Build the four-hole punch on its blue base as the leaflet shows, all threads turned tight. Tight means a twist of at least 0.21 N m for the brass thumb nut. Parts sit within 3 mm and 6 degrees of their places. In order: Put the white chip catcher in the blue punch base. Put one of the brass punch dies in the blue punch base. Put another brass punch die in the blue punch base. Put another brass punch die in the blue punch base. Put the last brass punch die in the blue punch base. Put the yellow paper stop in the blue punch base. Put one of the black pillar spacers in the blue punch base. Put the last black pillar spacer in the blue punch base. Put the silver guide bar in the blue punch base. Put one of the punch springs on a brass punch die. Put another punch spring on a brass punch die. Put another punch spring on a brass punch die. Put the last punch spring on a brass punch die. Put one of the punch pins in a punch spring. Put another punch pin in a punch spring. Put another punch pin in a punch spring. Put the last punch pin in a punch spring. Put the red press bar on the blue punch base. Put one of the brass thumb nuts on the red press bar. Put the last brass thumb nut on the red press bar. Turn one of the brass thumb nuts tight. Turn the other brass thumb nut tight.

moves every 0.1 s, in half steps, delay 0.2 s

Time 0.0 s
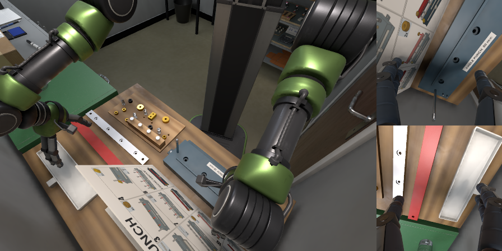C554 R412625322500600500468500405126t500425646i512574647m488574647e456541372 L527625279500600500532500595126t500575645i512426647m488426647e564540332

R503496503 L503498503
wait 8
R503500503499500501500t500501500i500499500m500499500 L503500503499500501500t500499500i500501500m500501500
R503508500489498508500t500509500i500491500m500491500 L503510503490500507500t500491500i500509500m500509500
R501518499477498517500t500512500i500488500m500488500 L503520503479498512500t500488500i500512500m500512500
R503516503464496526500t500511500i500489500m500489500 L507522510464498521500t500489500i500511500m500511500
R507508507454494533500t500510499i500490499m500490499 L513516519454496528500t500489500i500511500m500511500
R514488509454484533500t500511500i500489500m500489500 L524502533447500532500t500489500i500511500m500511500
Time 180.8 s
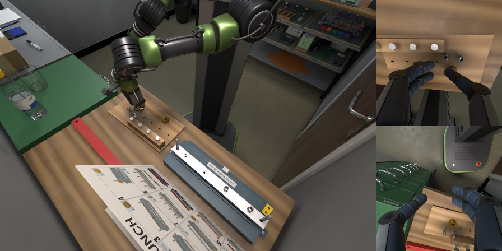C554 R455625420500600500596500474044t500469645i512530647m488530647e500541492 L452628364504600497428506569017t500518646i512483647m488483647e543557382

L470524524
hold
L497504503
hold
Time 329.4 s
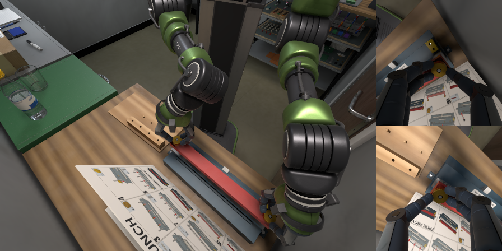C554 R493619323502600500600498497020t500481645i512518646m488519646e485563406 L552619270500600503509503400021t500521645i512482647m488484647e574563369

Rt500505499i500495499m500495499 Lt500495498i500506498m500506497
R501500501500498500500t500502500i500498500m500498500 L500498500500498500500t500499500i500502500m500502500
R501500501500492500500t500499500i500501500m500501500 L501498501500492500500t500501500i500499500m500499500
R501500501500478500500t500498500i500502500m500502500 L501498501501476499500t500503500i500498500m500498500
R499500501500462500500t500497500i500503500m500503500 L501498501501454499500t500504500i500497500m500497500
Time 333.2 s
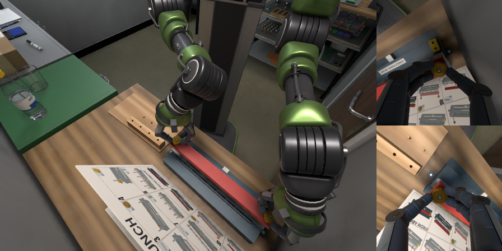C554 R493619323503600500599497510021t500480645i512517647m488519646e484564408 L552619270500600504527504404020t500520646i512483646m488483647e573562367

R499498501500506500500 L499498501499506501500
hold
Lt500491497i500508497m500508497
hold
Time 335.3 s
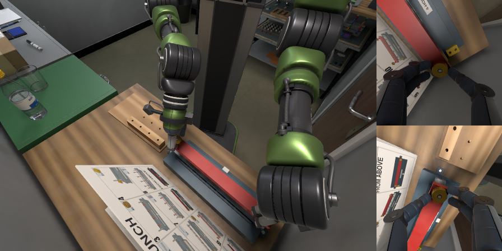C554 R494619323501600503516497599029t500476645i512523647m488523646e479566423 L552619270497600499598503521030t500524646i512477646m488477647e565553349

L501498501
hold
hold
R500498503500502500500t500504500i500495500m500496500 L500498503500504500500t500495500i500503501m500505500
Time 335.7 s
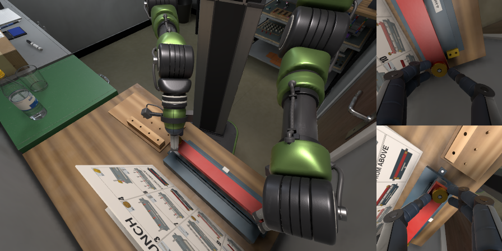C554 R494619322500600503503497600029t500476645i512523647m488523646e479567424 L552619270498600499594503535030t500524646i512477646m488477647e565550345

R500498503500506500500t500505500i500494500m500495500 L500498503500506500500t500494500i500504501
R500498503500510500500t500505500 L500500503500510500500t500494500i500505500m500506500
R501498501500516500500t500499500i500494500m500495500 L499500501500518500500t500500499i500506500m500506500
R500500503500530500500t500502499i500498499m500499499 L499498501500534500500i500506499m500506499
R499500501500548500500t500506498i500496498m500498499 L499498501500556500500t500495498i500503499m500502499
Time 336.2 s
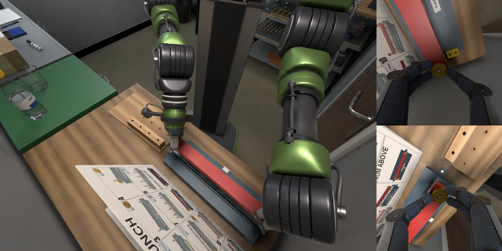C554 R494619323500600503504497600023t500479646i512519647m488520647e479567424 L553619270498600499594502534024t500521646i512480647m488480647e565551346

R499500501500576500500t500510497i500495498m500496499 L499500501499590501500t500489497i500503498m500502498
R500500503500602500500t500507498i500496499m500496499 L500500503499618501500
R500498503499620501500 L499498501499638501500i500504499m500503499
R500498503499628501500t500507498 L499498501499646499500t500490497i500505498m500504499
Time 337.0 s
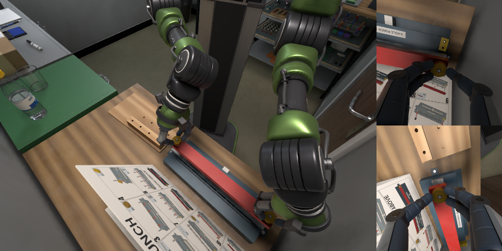C554 R493619323503600501583497556020t500480645i512517647m488518646e482565415 L552619269498600503574504433020t500520645i512482647m488483646e570559361

R499498501501570501500m500495499 L499498501496580501500
hold
R500498500500516500500 L499498501497518500500
hold
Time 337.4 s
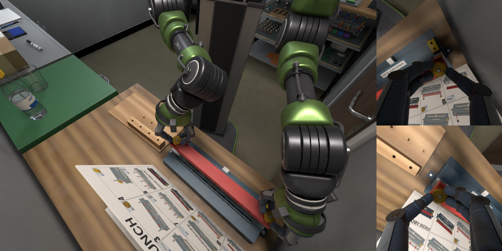C554 R493619323503600500600497501019t500481645i512517647m488518646e485563406 L552619269500600503516503401019t500519645i512482647m488483646e574562368

Lt500491497m500506498
Rt500504499i500495498m500497499 Lt500495498i500505498m500504498
hold
Rt500502500i500498500m500499500 L500502503500498500500t500498500i500503500m500501500
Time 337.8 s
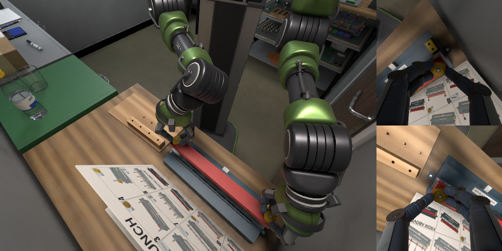C554 R493619323502600499600498494019t500482645i512517647m488518646e485563405 L552619269500600502508502400019t500518645i512482647m488483647e574563369

R499502501500496500500t500501500i500500501m500501500 L500502503501496501500t500501501i500500501m500499501
R499502501500486500500t500499500i500502500m500502500 L500502503501484501500t500502501i500498501m500497501
R500502503501472499500t500497500i500503500m500503500 L500502503500468500500t500503500i500497500m500496500
R501502501501450499500t500496500i500503500m500503500 L500504503500442500500t500504500i500495500m500495501
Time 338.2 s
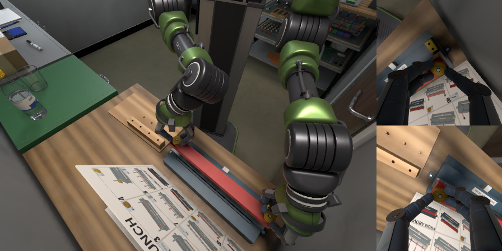C554 R493619323502600499600498494019t500481645i512518647m488518646e485563405 L552618269500600502509502400018t500518645i512482647m488483646e574563369

R501500501501426499500m500503500 L500502503500414500500t500504499m500496500
R501498501500408500500 L500498503500392500500m500497500
R500498503499398501500i500501500m500501500 L500496503499380499500
R500498503497396500500 L500496503500376497500t500501500
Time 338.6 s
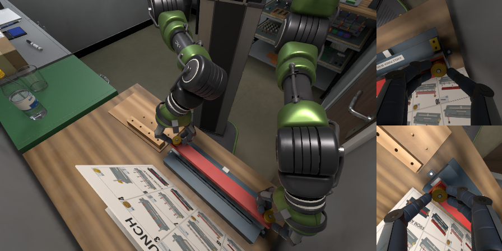C554 R494619323503600501597497524027t500477645i512521647m488522646e484564408 L552619269498600503542503409027t500523645i512477647m488479647e573562367

R499498501497394500500i500502500 L501496501500374497500
R499498501499394499500 L500496500499374499500
R499500501500394500500 L500496500499374499500
R500498500499400501500 L501498501500382497500
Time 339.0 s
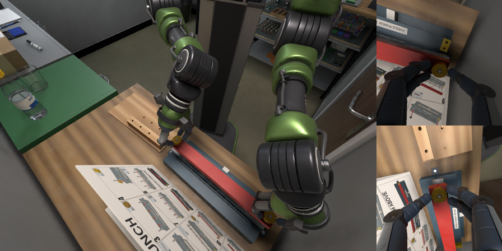C554 R494619323502600502567497574028t500477645i512522647m488522646e482566417 L552619270497600502590503457030t500524645i512477647m488477647e569558359

R500498500497410500500 L503498503501394499500
R500498500497432500500t500499500m500501500 L503496503501418499500
R499498501497458500500 L501496504501450499500
hold
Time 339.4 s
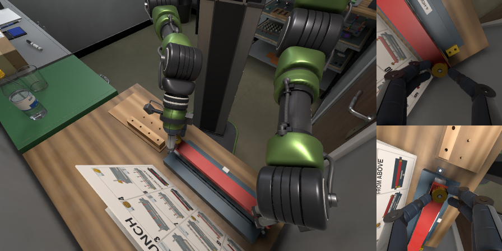C554 R494619323501600503519497598028t500477645i512523647m488522646e479566422 L552619270497600499598503520030t500524645i512477647m488477647e565553349

hold
hold
hold
R500500503500504500500t500503500i500494499m500497500 L501498501500502500500t500497500i500506499m500504500
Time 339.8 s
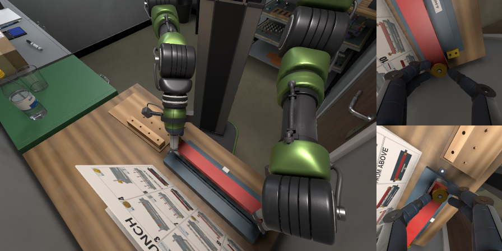C554 R494619322500600502506498600030t500476645i512523647m488523646e479567424 L552619270498600499594502535030t500524645i512477647m488477647e565550345

R500500503500506500500t500504500m500496500 L501498501499506501500t500496500m500505500
R500500503500510500500i500494499 L501498501499510501500i500506499
R500498503500516500500t500504500i500498500m500496500 L500500503500518500500t500501500i500505500m500505500
R500498503500532500500t500499500i500501500m500499500 L499498501500534500500i500500501m500505500
R499498501500552500500t500503499i500498499m500498499 L499500501500556500500t500499500i500501500m500501500
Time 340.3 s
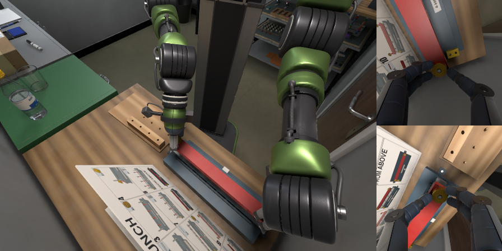C554 R494619323500600503508497600024t500478645i512519647m488521646e479567424 L552619270498600499594503534024t500522645i512481647m488481647e565551346

R500500503500582500500t500506498i500495498m500496499 L499500501500590500500t500495499i500502499m500501499
R500500503500608500500 L500500503500618500500t500491498i500505498m500502499
R500498503500628500500t500504499i500497500m500498500 L500498503500638500500t500490497i500507497m500504498
R499498501499636501500t500505498m500498499 L501498501497646500500t500492497m500505498
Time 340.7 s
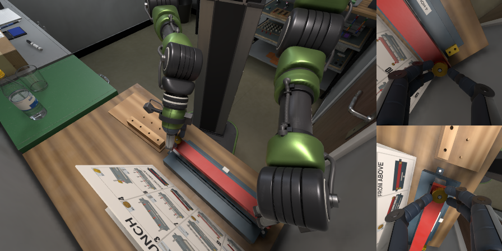C554 R493619323501600503528497596023t500479645i512518646m488519646e480566422 L552619269497600500599503513023t500523645i512482647m488483647e565553350

R499498501499638501500t500506498i500497499m500497499 L499498501497650500500t500492498m500506498
R499498501500636503500t500507498i500496499 L499498501497648500500
R500498503500626503500t500507498i500495498m500496499 L500498500497636500500
R500498503501610501500 L500498500496616499500m500504499
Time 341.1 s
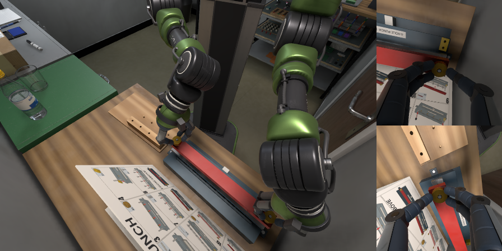C554 R493619323503600501588496548020t500480645i512517646m488518646e483565414 L552619270497600503574504433020t500521645i512483646m488484646e570559361

R499498501501574501500t500507498i500494498m500495499 L500498500496580499500
R499498501501540501500
Rt500503499i500497499m500498499 Lt500497499i500503499m500502499
hold
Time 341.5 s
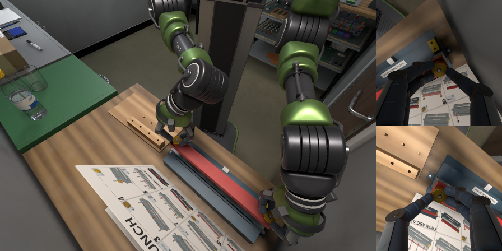C554 R493619323503600499599497487019t500481644i512517646m488518646e485563404 L552619270500600503516503401019t500520645i512483646m488484646e574562368

hold
Li500504499m500503499
Rt500501500i500499500m500499500 L501500501500498500500t500499500i500502500m500501500
R499502501500498497500t500501500i500500501m500500501 L501500501500496500500t500500501i500501500m500501500
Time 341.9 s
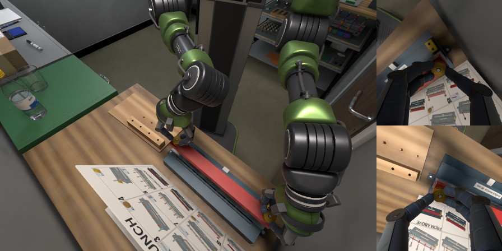C554 R493619323502600499598498480017t500482644i512516646m488517645e486562403 L552619269500600502508502400018t500519645i512483646m488484646e574563369

R499502501500486497500t500498500i500502500m500502500 L501502501500484500500t500502500i500499500m500498500
R499502501500470500500t500497500i500503500m500503500 L501502501501466501500t500503500i500497500m500497500
R500502500500448500500 L500502503501440501500t500503500i500497500m500497500
R500502500500424500500 L500500503501412499500
R501500501500406500500i500501500 L500498503501392499500t500501500i500498500m500498500
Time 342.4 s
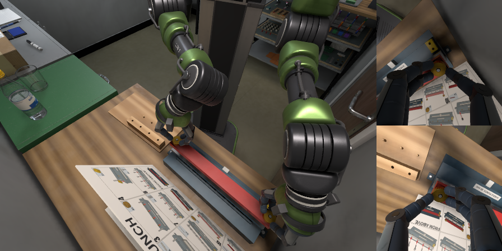C554 R493619323503600499599497483019t500481644i512517646m488518646e485563404 L552619269500600502512502401020t500520645i512482646m488483646e574563369

R500500503500396500500i500501500 L501496501499380499500m500499500
R500498503499392499500 L501496501499376499500
R499498501497390500500 L501496501499374499500
R499498501497390500500t500501500 L501498501500376497500
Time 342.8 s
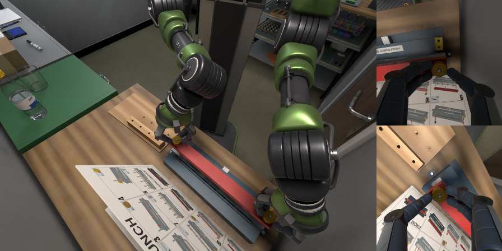C554 R493619323503600501597497525024t500479644i512520646m488521646e484564410 L552619270498600503557504418026t500523645i512479646m488480646e571560363

R499498501497390500500 L500498503500376497500i500501500
R500498500499396501500 L500498503500382497500
R501498501497406500500 L501496504501392499500
R500498500499428499500 L503496503500418500500t500499499
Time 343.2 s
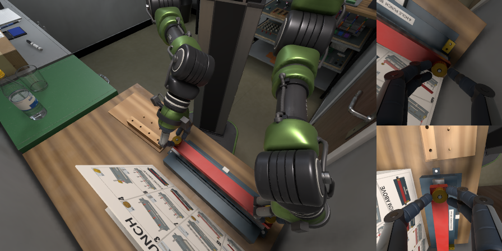C554 R493619323502600503558497581025t500479644i512520646m488521646e481566419 L552619270496600500598504482026t500523645i512478646m488480646e567555354

R499498501501456499500 L503496503500450503500
R499498501 Lt500498499
hold
Lt500499500
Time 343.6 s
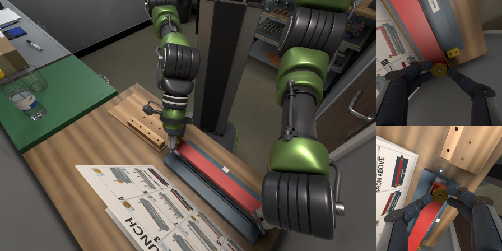C554 R494619322501600503520497598024t500479644i512520646m488521646e479567423 L552619270497600499596503529026t500523645i512479646m488480646e565551346

hold
hold
Rt500503501i500496501m500497501 Lt500503501i500504500m500504500
hold
Rt500498501m500496501 Lm500504501
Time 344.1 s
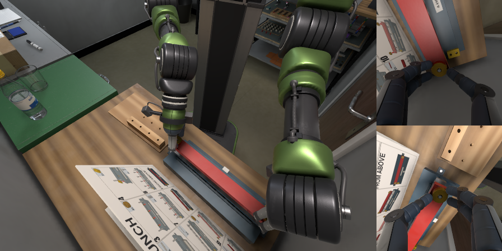C554 R493619322501600504515496599024t500479644i512520646m488521646e479566423 L552619270496600499593504535025t500522644i512479646m488480646e565551346

Rt500505498i500495498m500495498 Li500504500m500504500
Rt500519491i500485493m500485494 Li500504500m500504500
Rt500532483i500476489m500476489 Li500499500m500501500
Rt500529485i500478490m500478490 Lt500495499i500503499m500504499
Rt500522489i500480491m500480491
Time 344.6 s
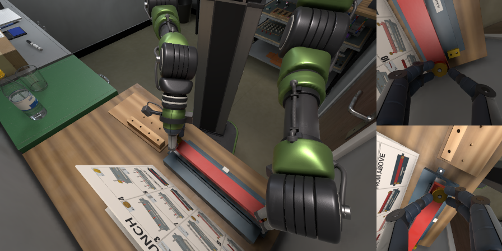C554 R493619323501600504515496599018t500482644i512516646m488518646e479566423 L552619270496600499594504535024t500525645i512483647m488484647e565551346

Rt500522488i500479491 Lt500495499i500504499
Rt500523488m500479491 Lt500496499i500504499m500505498
R500502503500502500500t500523487i500478490m500478490
R500502503500504500500 L500500503500504500500
R500504503500506500500t500525486i500477489m500477489 L500500503500508500500i500504499
R500502503500508500500 L500500503500514500500m500504499
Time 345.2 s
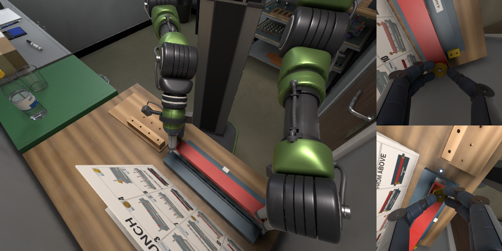C554 R493619322501600504515496599012t500487642i512515645m488516646e479566423 L552619270496600499594504535020t500522645i512484646m488486646e565551346

R500502503500514500500t500526485i500476489m500476489 L500500503500520500500
R500502503500520500500 L500500503500526500500
R500502503500526500500t500527484i500475488m500475488 L501500501500536500500
R500502503500534500500 L500500503500546500500
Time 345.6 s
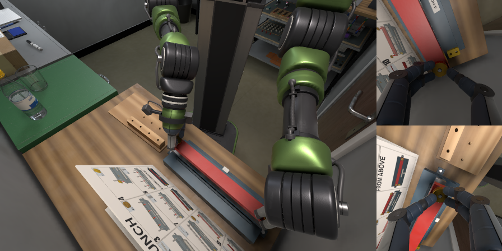C554 R493619322501600504520496598012t500487642i512515645m488516646e479566422 L552619270496600499596505528019t500522645i512484646m488486646e565551347

R500502503500540500500 L501500504500554500500t500496499i500504499
R500502503500544500500 L501500504500560500500
R500502503500546500500 L501502504499562499500i500505499m500501500
R500502503500546500500 L501502504499562499500
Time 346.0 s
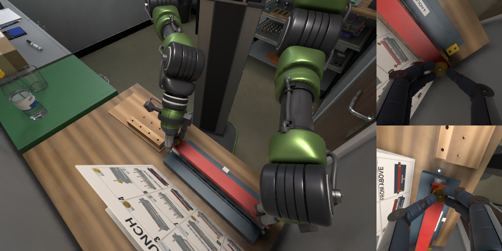C554 R493619322502600504538496592012t500487642i512515646m488516646e480566421 L552619269495600500600505503017t500521644i512484646m488488646e566553350

R500502503500546500500 L503502503499562499500m500502500
R500502503500546500500 L501502501500562500500
R500502503500546500500 L501502501500562500500
R500502503500546500500 L503502503500562500500
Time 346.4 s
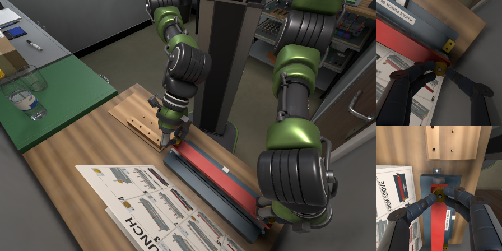C554 R493619323503600503559496580012t500487642i512515646m488516646e481566419 L552618269496600501595505469016t500520644i512485646m488488646e567556355

R501502501500544500500 L503504503499560499500i500505498
R501502501500540500500 L504504504499554499500t500499500
R501502501500530500500 L504504504500542497500
Li500506498m500499500
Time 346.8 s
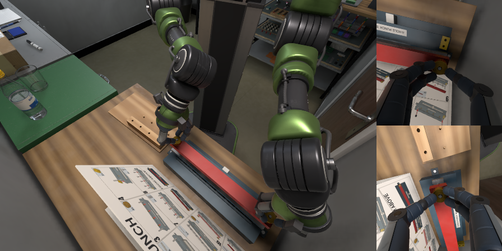C554 R493619323504600503577495564012t500487642i512515646m488516646e482566416 L552618269496600503579505439015t500519644i512484646m488489646e569559359

R501502501500510500500 L504504504501512499500
hold
hold
hold
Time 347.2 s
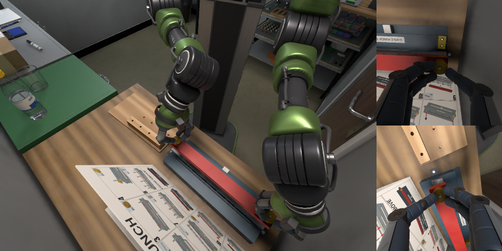C554 R493619323504600503583495556012t500487642i512515646m488516646e482565414 L551618269497600503570504429015t500519644i512484646m488489646e570560361

R501502501499508501500 L507504504500506500500
R501502501499514501500 L507504504500514500500t500498500i500504500m500502500
R501502501500524500500 L507504504500522500500
R501502501500530500500 L507504504500528500500i500505499
R501502501500532500500 L507504504501530499500t500498500
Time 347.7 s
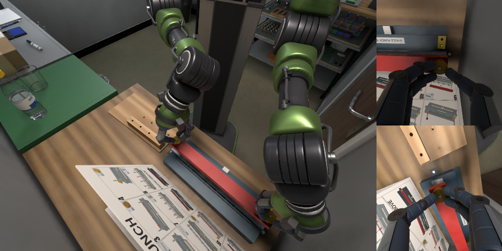C554 R493619323504600502584496554012t500487642i512515646m488516646e482565414 L552618269497600503569504427015t500519644i512484646m488489646e570560362

R501502501500530500500 L507504504501528499500i500506499m500502499
L507504504501520499500t500498499
Lt500497499m500502499
R501502501499508501500
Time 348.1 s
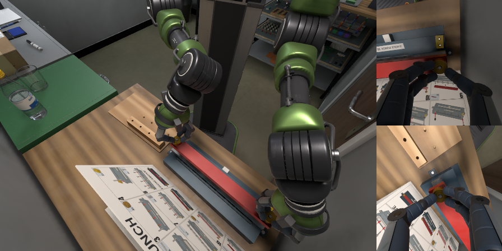C554 R493619323504600502592495540012t500487642i512515646m488516646e483565412 L551618269497600504556505417014t500518644i512484646m488490646e571561363

Li500507498m500502499
Lt500497499i500508498m500503499
R500502500500502500500 Lt500496499
R500502500500504500500 Lt500495499i500509498m500504498
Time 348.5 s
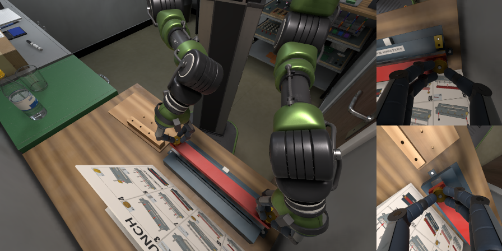C554 R493619323504600502593496536012t500487642i512515646m488516646e483565411 L551618269497600504552505415012t500517644i512484647m488491646e571561364

R500502500500510500500 Lt500495499m500505498
R501502501500518500500 Lt500494498i500510497
R501502501499528501500 Lt500494498i500511497m500507497
R501502501499532501500 Lt500493498i500512496
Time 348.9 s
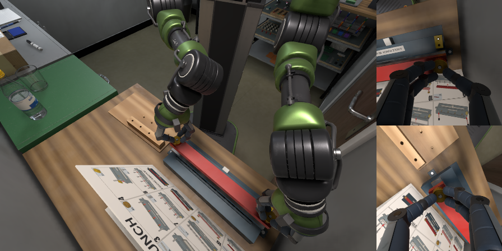C554 R493619323504600502594495534011t500487642i512515646m488516646e483565411 L551618269497600504552505415010t500515643i512484647m488491646e571561364

R501502501499532501500 Lt500493497i500513496m500508496
R500502500500526500500 Lt500492497
R500502500500518500500 Lt500491496i500514495m500509496
hold
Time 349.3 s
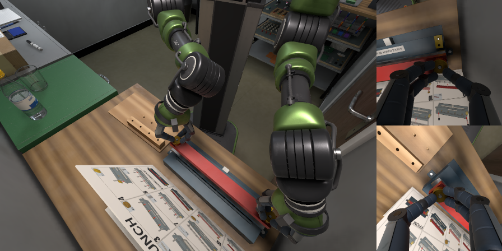C554 R493619323504600501598496521011t500487642i512515646m488516646e484564409 L551618269497600504552505415009t500515643i512485647m488491646e571561364

Lt500489496i500515495m500510496
Lt500489495i500516494m500511495
Lt500488495m500512495
L510506504499500499500
Lt500492497i500511496m500506497
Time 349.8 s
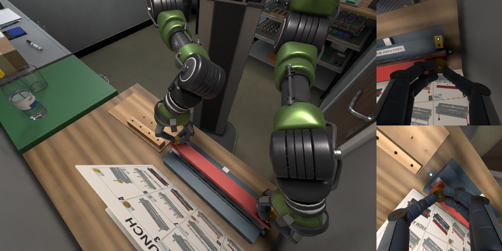C554 R493619323505600501599495514011t500487642i512515646m488517646e484564408 L551618269497600504552505415009t500515643i512485647m488491646e571561364

L510506504497496497500t500502500i500500498m500494499
L510506504497484497500t500509502i500493500m500487500
L508506506499470496500t500510502i500492500m500485500
L507504507500448497500t500512503i500492501m500485501
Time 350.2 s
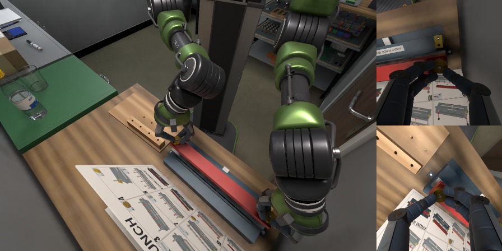C554 R493619323505600501599495514011t500487642i512515646m488517646e484564408 L551618269497600503553504415010t500514643i512484646m488490645e571561364

L501500501500432500500t500508502m500494501
L500498500500428500500t500502500i500499500
L500498500500434500500t500499500
L500498500500456500500m500501500
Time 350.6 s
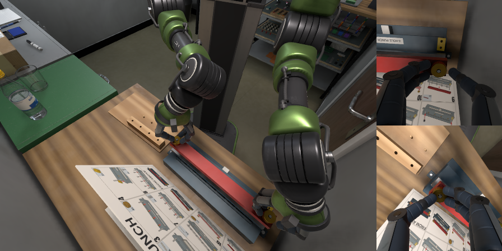C554 R493619323504600501599496514011t500487642i512515646m488516646e484564408 L553619270497600502575503434033t500526646i512476647m488476646e570560362

L501498501501476501500t500498500
hold
hold
hold
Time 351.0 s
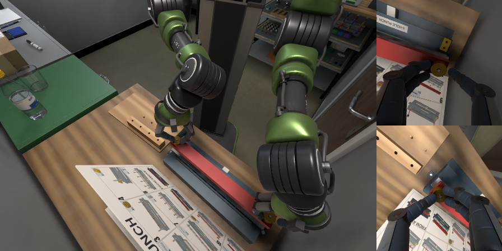C554 R493619323504600501599496514011t500487642i512515646m488516646e484564408 L552619270497600502589504454031t500525646i512476646m488476647e568558358

Lt500495500i500504500m500504500
Li500505500m500505500
Lt500495500m500505500
L499498501t500499500i500505500m500505500
Li500505500m500505500
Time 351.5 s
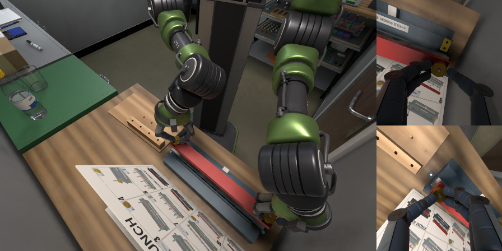C554 R493619323504600501599496514011t500487642i512515646m488516646e484564408 L553619270496600502589504454025t500521646i512479646m488479647e568558358

Lt500498499i500501500m500501500
Lt500484493i500509496m500509496
Lt500470485i500519491m500519491
Lt500464479i500526487m500526487
L500502503500502500500t500474486i500522490m500522490
